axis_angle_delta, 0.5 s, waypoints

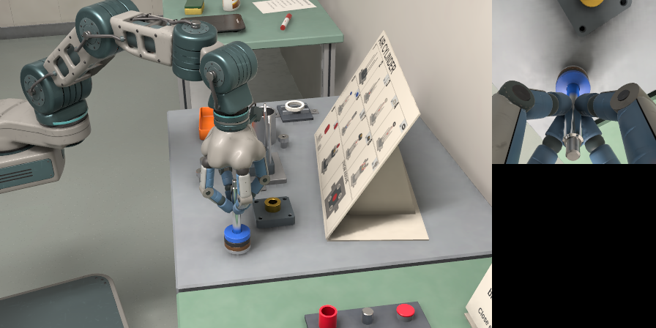R 422 -549 104, 0 0 -100, -3 -100 0, 10, tips 0 -16 155, 14 0 155, 0 13 155, -14 0 155. Base. Camera 98 -1490 767, 30 81 -51, 93 -37 -4

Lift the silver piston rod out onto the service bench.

position: -0.1 -0.1 -0.5; rotation: -0.63 -0.30 0.72 0.2; gripper: 1.9; thumb: 0.0 -0.5 0.0; index: 0.5 0.0 0.0; middle: 0.0 0.5 0.0; ring: -0.5 0.0 0.0
base: 0.0 0.0 0.0
